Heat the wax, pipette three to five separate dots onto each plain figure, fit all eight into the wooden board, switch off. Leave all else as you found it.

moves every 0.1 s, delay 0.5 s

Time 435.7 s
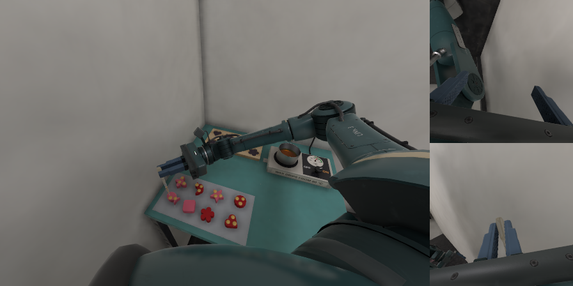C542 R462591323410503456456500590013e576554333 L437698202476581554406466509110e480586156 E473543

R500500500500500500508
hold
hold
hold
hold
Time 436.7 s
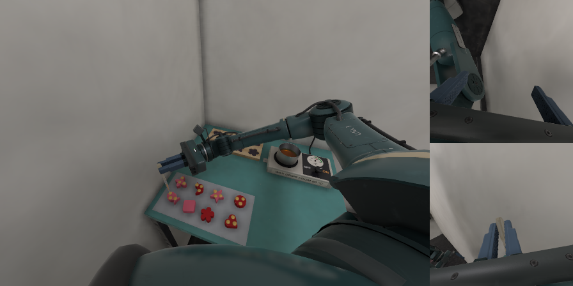C542 R461591325410503456456500590012e575554334 L437698202476581554406466509110e480586156 E473543

R510498495
R521497490
R530497486
R535499484
R531501486
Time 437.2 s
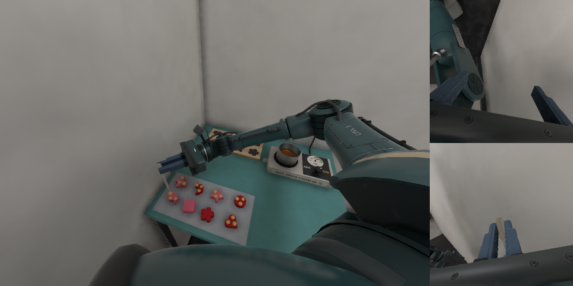C542 R461591325410503456456500590013e575554334 L437698202476581554406466509110e480586156 E473543

R523503489
R513503494
R504501498
hold
hold
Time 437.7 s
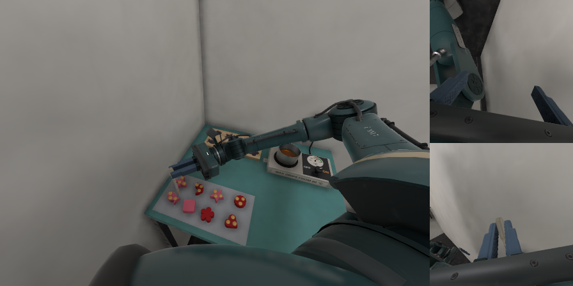C542 R475590319410504457457500590012e590551328 L437698202476581554406466509110e480586156 E473543

R500500500500500500508
hold
hold
hold
hold
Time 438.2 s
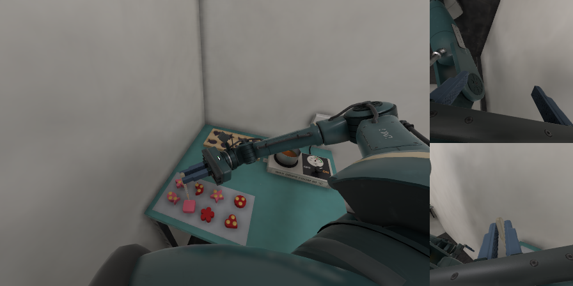C542 R480591316410503456456500590013e592551327 L437698202476581554406466509110e480586156 E473543

R500500500500500500509
hold
hold
hold
hold
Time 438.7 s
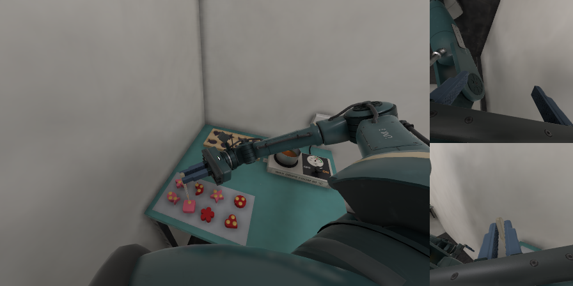C542 R480591316410503456456500590012e592551327 L437698202476581554406466509110e480586156 E473543

R503500496
R505500491
R506500489
R506500490
R504500494
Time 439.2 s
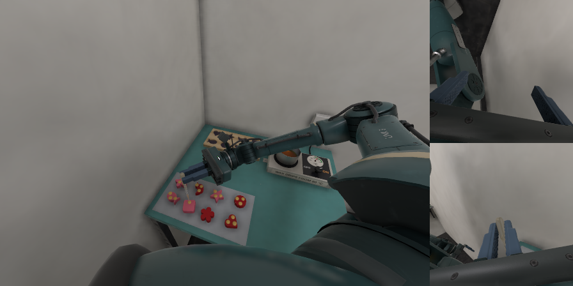C542 R480591316410503456456500590013e592551327 L437698202476581554406466509110e480586156 E473543

hold
hold
R500500499500500500508
hold
R500500500
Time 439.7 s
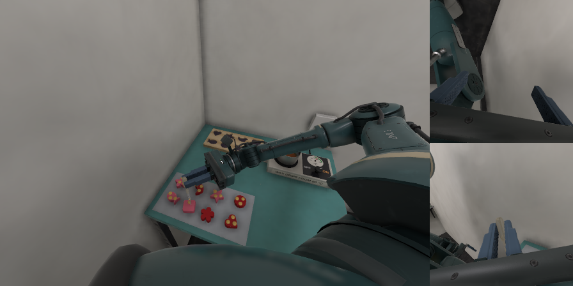C542 R482591312410503457456500590012e596551325 L437698202476581554406466509110e480586156 E473543

hold
hold
hold
R500500500500500500509
hold
